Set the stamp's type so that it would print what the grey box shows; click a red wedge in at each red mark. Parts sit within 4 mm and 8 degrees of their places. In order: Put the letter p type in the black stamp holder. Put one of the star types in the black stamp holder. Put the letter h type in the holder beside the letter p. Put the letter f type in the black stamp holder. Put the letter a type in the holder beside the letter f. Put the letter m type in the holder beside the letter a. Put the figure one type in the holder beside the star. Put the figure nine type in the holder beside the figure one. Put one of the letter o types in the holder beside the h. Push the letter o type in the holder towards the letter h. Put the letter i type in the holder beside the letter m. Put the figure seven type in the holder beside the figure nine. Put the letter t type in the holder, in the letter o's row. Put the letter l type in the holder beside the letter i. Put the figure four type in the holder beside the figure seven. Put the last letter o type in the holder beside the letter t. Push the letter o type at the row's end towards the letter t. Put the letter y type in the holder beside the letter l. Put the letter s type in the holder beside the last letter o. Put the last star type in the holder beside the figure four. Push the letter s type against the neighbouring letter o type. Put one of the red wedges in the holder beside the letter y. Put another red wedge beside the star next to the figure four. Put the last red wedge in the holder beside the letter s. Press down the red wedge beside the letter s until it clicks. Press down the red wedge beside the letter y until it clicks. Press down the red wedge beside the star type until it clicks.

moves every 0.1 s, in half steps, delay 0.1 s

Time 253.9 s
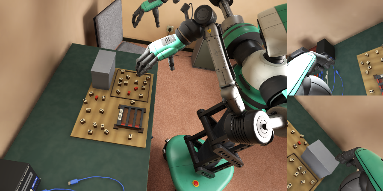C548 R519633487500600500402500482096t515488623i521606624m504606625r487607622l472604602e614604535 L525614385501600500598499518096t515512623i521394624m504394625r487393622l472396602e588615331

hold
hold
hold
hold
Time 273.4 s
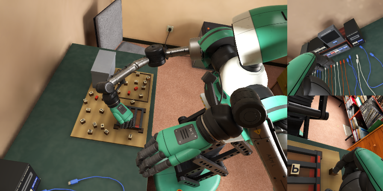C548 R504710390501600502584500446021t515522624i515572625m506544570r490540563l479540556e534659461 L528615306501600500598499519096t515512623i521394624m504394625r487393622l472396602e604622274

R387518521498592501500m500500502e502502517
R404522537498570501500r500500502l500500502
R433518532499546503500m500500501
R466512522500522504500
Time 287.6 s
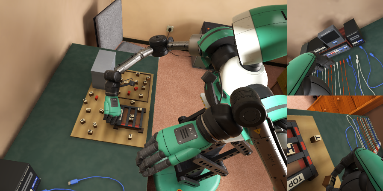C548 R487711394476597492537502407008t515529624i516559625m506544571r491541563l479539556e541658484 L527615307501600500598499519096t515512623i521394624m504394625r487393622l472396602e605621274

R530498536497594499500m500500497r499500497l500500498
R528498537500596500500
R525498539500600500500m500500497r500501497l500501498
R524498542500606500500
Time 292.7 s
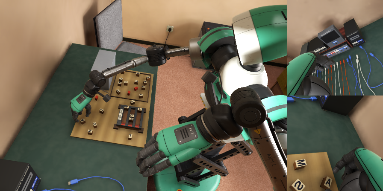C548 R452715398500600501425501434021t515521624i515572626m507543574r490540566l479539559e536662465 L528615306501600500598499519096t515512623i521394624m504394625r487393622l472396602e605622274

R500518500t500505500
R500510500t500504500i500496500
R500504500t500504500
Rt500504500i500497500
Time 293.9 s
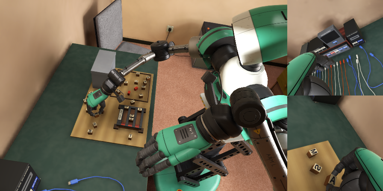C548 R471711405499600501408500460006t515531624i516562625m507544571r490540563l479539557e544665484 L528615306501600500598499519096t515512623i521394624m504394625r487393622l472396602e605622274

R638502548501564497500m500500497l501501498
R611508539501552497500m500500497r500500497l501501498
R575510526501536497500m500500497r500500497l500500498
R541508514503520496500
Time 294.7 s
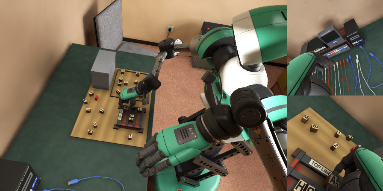C548 R504712416500600500401500511006t515531624i515562625m507544565r491541558l479540552e555670495 L527615306501600500598499519096t515512623i521394624m504394625r487393622l472396602e604622274

hold
R501502502
R501508502r500501499l500501499
R502510504
R500510504e500496504
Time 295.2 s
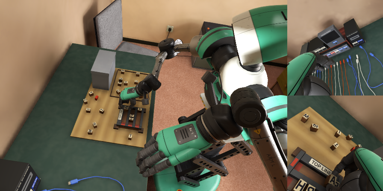C548 R504712416500600501401500511007t515531624i515562625m507545563r490542557l478541551e556671495 L528615306501600500598499519096t515512623i521394624m504394625r487393622l472396602e604622274

R500510504e499496503
R501510502e501498502
R501508502
R500504500
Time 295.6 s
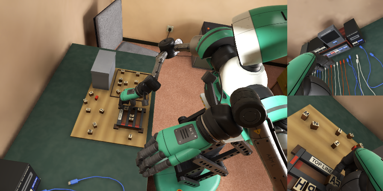C548 R504715417500600501401500511007t515531624i515562625m507545563r490542556l478542551e556670496 L528615306501600500598499519096t515512623i521394624m504394625r487393622l472396602e604622274

hold
hold
hold
R500500500t500506499i501494499r500501500
Rt500501500i500499500r500501500
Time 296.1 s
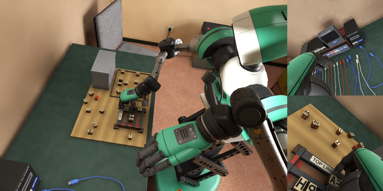C548 R504715417500600501401500511007t515531624i515562625m507545563r490542556l478542551e556670496 L528615306501600500598499519096t515512623i521394624m504394625r487393622l472396602e605622274

Rt500499500i500501500r500499500
R500498500t500499500i500501500r500499500
R500494500t500498500i500502500
R500488500t500497500i500502500
R500484500t500492500i500507500m500499503r500499502l500499502
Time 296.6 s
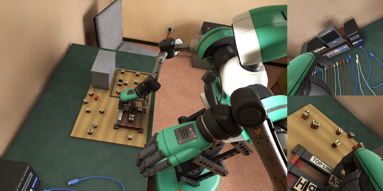C548 R504715417500600501401500511010t515529624i515564625m507545563r490542556l478542551e556670496 L528615306501600500598499519096t515512623i521394624m504394625r487393622l472396602e605622274

R496482497m500499507r500499503l500499503
R480480483m499498507r500499507l501498506
R459482465499498498500i500502500m499499507r500499506l500499504
R429488442499496498500i500501500m499500505
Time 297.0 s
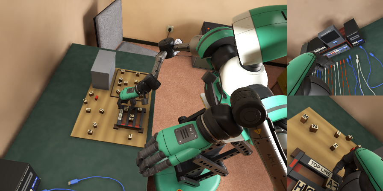C548 R503712417500600500401500511019t515523624i515570625m507543567r490541558l478541553e554670494 L528615306501600500598499519096t515512623i521394624m504394625r487393622l472396602e605622274

R407496425500494500500i500501500m500500502r500500503l500500502
R396500412501494502500m500501502e445496398
R395502411501494502500r500500502e448488392
R397510414499494503500l500500502e457484392
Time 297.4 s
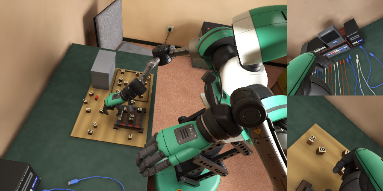C548 R485710401501600501400501507021t515521624i515572625m506543573r490540565l478540557e544671477 L527615306501600500598499519096t515512623i521394624m504394625r487393622l472396602e605622274

R406520423
R429520442499496503500m500500501
R456516464l501499501
R480510483
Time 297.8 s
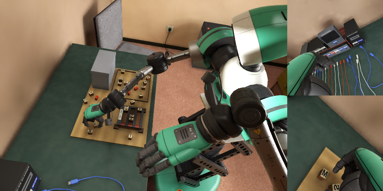C548 R466713386501600501400501504021t515521624i515573625m506543574r490540566l478540559e538667456 L527615306501600500598499519096t515512623i521394624m504394625r487393622l472396602e604622274

hold
hold
hold
R500512500t500503500i500498500
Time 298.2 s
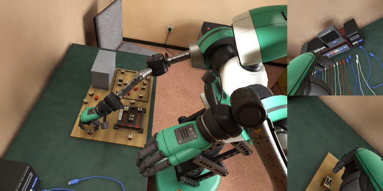C548 R463715384500600501400500504021t515521624i515573625m506543574r490540566l479539560e537667453 L528615306501600500598499519096t515512623i521394624m504394625r487393622l472396602e604622274

R500522500t500505500i500496500
R500522500t500505500i500496500
R500516500t500504500i500496500
R500510500t500504500i500495500
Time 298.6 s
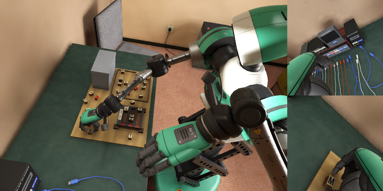C548 R463718384500600501400500503016t515525624i515570625m506543574r490540566l479539560e538668452 L527615306501600500598499519096t515512623i521394624m504394625r487393622l472396602e604622274

R500506500t500504500
R500500500t500504500i500495500
R504496503t500504500i500495500
R520486503t500504500i500495500
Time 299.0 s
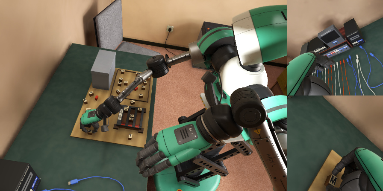C548 R463720383500600501400500503009t515530624i516565625m506543574r490540566l479539560e538668452 L528615306501600500598499519096t515512623i521394624m504394625r487393622l472396602e604622274

R542476507500502500500t500501499i500498499
R580462519500504500500t500506498i500494498m500500499r500501499l500500499e509510556
R606454535500504500500t501510497i501490497m500500497r500500497l500500497e515510576
R620464557501506497500t501512497i502489497l501500497e527514590
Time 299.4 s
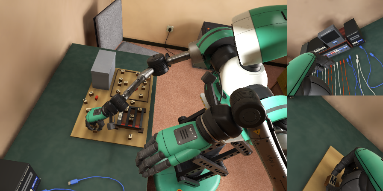C548 R469716384500600501400500504008t515530625i515563626m506543574r490540566l479539560e539670459 L527615306501600500598499519096t515512623i521394624m504394625r487393622l472396602e604622274

R617480577501506497500m500500497r500500497e537514596
R601496594501506497500m500500497r500500497l501501497e545508603
R583506599501506497500m500500497e549500603
R557510583m500500497r500500497e543492582
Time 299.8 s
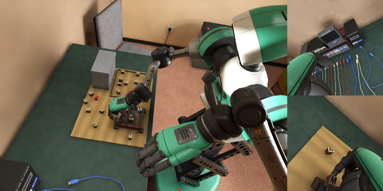C548 R495710400499600500400499509006t515531624i516562625m506544571r491540562l480539556e546673479 L528615306501600500598499519096t515512623i521394624m504394625r487393622l472396602e605622274

R534510557502502499500m500500497r499500497l500500498
R513504529502502499500
R505502509m500500497r500501497l500500498
hold
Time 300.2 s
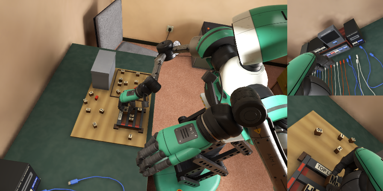C548 R503712412499600500401499511006t515531624i516562625m506544567r490540559l479540554e553671491 L528615307501600500598499519096t515512623i521394624m504394625r487393622l472396602e605622274

Rm500500497l500501499
R500500500
R501504502500502500500m500501498r499501499l500501499
R501510502500506500500
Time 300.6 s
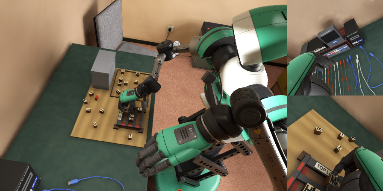C548 R503712412500600501401500511006t515531624i516562625m506544564r491541557l479541552e553671491 L528615306501600500598499519096t515512623i521394624m504394625r487393622l472396602e605622274

R501512502
R499512503r500502499l500501499
R500510504
R500510504
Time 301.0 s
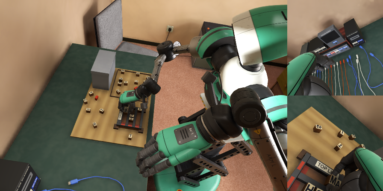C548 R503714413500600501401500514007t515531624i516562625m506545563r490542556l478541551e554672491 L528615306501600500598499519096t515512623i521394624m504394625r487393622l472396602e605622274

R501506502
hold
hold
R500500500t501507498i500493498
Rt500502500i500498500
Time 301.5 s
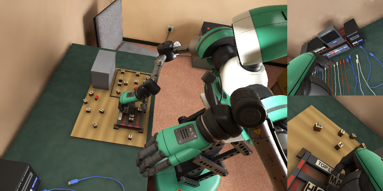C548 R503715413500600501401500514007t515531624i516562625m506545563r490543555l478542551e554672491 L528615306501600500598499519096t515512623i521394624m504394625r487393622l472396602e605622274

Rt500499500i500501500
Rt500499500i501502500
R500498504t500498500i500502500
R500494509t500498500i500503500
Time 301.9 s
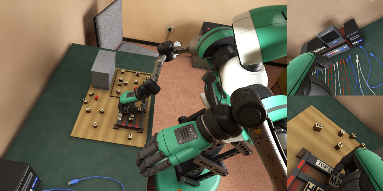C548 R503715413500600501401500514010t515530624i516564625m506545563r490543555l478542551e554672491 L528615306501600500598499519096t515512623i521394624m504394625r487393622l472396602e605622274

R501486506t500493500i500507500m500499503r500499502l500499501
R499482503t500493500i499507500m500500506r500496503l501498505
R485478501500504500500t500494500m500500507r500499505l500499504
R465480502500510500500m500500506r500499504l501498504
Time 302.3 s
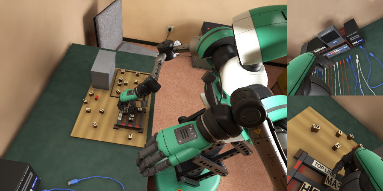C548 R503713415500600501401500514019t515523625i516571626m506544567r490541558l478540553e554671492 L528615306501600500598499519096t515512623i521394624m504394625r487393622l472396602e605622274

R434482503500518500500m500500505r500500507l500499504
R405486504500524500500m500500502r500499505l501499504e464492458
R392504505500528500500m500500502r500500504l500500503e462494448
R395522505500528500500m500500502e467498445
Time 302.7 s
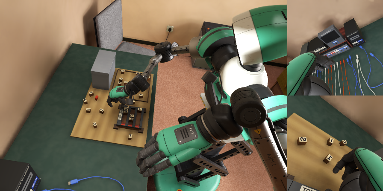C548 R488709415500600501404500528021t515522624i515572626m506544572r490540565l479539558e549671487 L528615306501600500598499519096t515512623i521394624m504394625r487393622l472396602e605622274

R419528504500522500500r500500501l500500501
R447522503499514503500
R476512501
hold
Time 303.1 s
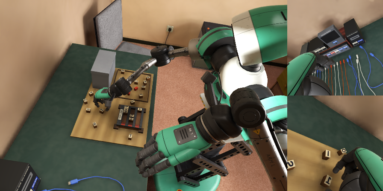C548 R473715416501600501409500541021t515521624i515572626m507544574r490540566l478539559e544671477 L527615306501600500598499519096t515512623i521394624m504394625r487393622l472396602e604622274

hold
hold
R500512500t500503500i500497500
R501520502t500506500i500494500
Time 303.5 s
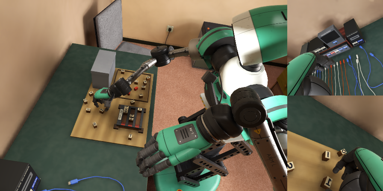C548 R472715416500600500409500541021t515521624i515572626m506544574r490540566l478539559e544671476 L528615306501600500598499519096t515512623i521394624m504394625r487393622l472396602e604622274

R501522502
R500516500t500505500i500494500
R500510500t500505500i500494500
R500506500i500494500
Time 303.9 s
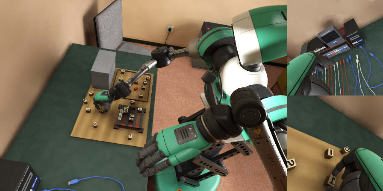C548 R472719416500600500409500541013t515527624i515567626m507544574r490540566l478539559e545672476 L528615306501600500598499519096t515512623i521394624m504394625r487393622l472396602e604622274

R500500500t500504500i500494500
R503496501500498500500t500501499i500497499
R516486501500496500500t501506498i501493498m500500499r500500499l501500499
R536476499500494500500t501511497i502490496m500500497r500500497l501500497
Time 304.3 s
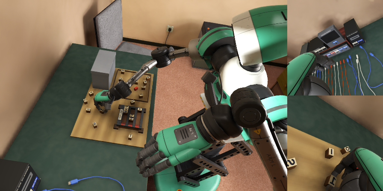C548 R473719416500600501408500540009t515529625i515562626m507544574r490540566l478539559e545672476 L527615306501600500598499519096t515512623i521394624m504394625r487393622l472396602e604622274

R568454496500488500500t501513496i502489496
R597438497500482500500m500500497r500500497e517488550
R620438496500480500500t501512497m500500497r500500497l501500497e522486554
R629454496501478497500m500500497
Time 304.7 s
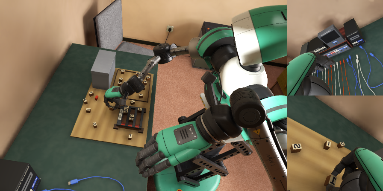C548 R488709415499600500405499531007t515531624i516561625m507544571r490540563l479539556e548671484 L527615306501600500598499519096t515512623i521394624m504394625r487393622l472396602e604622274

R629478496501476497500m500500497r500500497
R622498495501478497500m500500497r500500497l500500498
R599520496501482497500
R571534497501488497500m500500497r499501497l500501498
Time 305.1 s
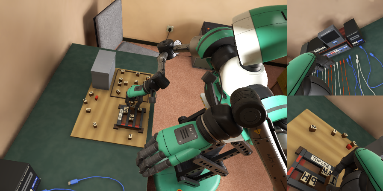C548 R514705414499600500401499516007t515531624i516561625m507544567r491540559l479539553e554671493 L528615306501600500598499519096t515512623i521394624m504394625r487393622l472396602e604622274

R539534498
R515526499500498500500m500500497l500501499e506500508
R503514501500498500500
Rm500501498r500502499l500501499
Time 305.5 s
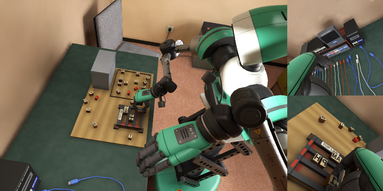C548 R521712414500600501401499512007t515531624i516561625m507544564r490541557l479540552e558673495 L528615306501600500598499519096t515512623i521394624m504394625r487393622l472396602e604622274

hold
hold
R502502499500502500500
R500506500500504500500
R501510502500504500500
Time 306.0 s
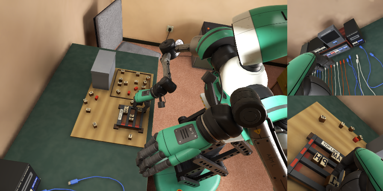C548 R521712414500600501401500512008t515531624i516561625m507545563r490542556l478541551e558672496 L528615306501600500598499519096t515512623i521394624m504394625r487393622l472396602e604622274

R499510503
R500510504
R500510504
R501508502
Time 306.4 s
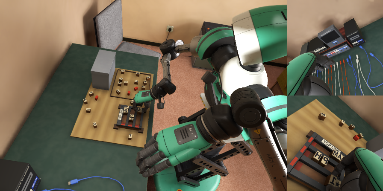C548 R521714415500600501401500513008t515531624i516561625m507545563r490542556l478541551e558673496 L528615306501600500598499519096t515512623i521394624m504394625r487393622l472396602e604622274

R500504500
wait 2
R500500500t501508498i501493498
Rt500502500i500498500
Rt500499500i500501500
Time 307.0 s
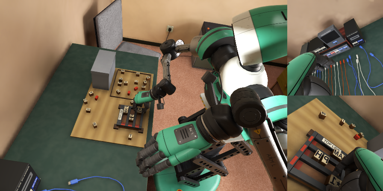C548 R521715415500600501401500513008t515531624i516562625m507545563r490542556l478541551e559673496 L528615306501600500598499519096t515512623i521394624m504394625r487393622l472396602e604622274

R502498499t500498500i500501500
R500494500t500498500i500502500
R500490500t500498500i500502500
R499484503t500494500i500507500m500500502r500499502l500499501
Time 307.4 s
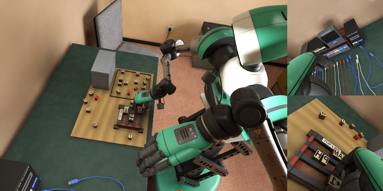C548 R521715415500600501401500513011t515528624i516564626m507545563r490542556l478541551e559673496 L528615306501600500598499519096t515512623i521394624m504394625r487393622l472396602e604622274

R497480506t500493500i499508500m500497504r500497503l501497503
R487480527500496500500m500498507r500498506l500498505
R476482553500490500500m500498508r500499504
R465488588500482500500i500501500r500500503l500500503
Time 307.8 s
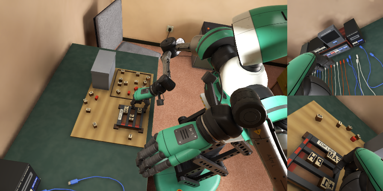C548 R519711419500600501401500511020t515522624i515572626m507543568r490540561l478539555e559671498 L527615306501600500598499519096t515512623i521394624m504394625r487393622l472396602e604622274

R463496614500478500500m499501505r500500502
R472498628500474500500m499500502r500500502l501500502
R485498627500474500500m500501502r500500502
R506498623500474500500r500500502l501500502
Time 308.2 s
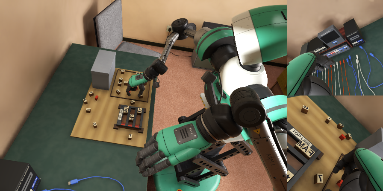C548 R513710442500600501400500495022t515521624i515572626m506543573r490540563l479539557e571651517 L527615307501600500598499519096t515512623i521394624m504394625r487393622l472396602e604622274

R523498621498474501500r500500502
R541500618497472499500r500500502e592352508
R556502615499472498500l500500501
R569510606500476500500
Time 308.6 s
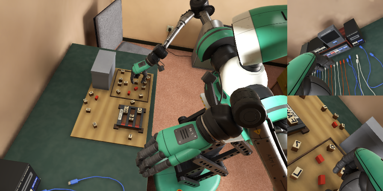C548 R517710464501600501402501478022t515521624i515572626m507544574r490540565l479539559e590619525 L528615306501600500598499519096t515512623i521394624m504394625r487393622l472396602e604622274

R577518595500478500500
R565520568498482501500
R546518541499488498500
R523510518
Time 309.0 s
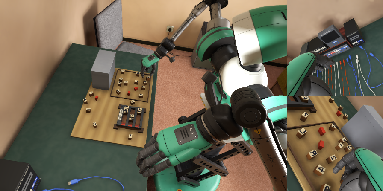C548 R533713484500600500407500462022t515521624i515572626m507544574r490540566l479539559e603603521 L528615306501600500598499519096t515512623i521394624m504394625r487393622l472396602e604622274

R508504507
R500500500500500500500
hold
hold
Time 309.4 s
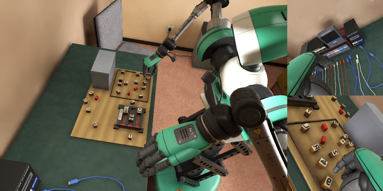C548 R534714486501600500408501461022t515521624i515572626m507544574r490540566l479539559e605602520 L527615306501600500598499519096t515512623i521394624m504394625r487393622l472396602e604622274

R500512500t500503500i500496500
R500522500t500505500i500494500
R500522500t500505500i500494500
R500516500t500505500i500494500
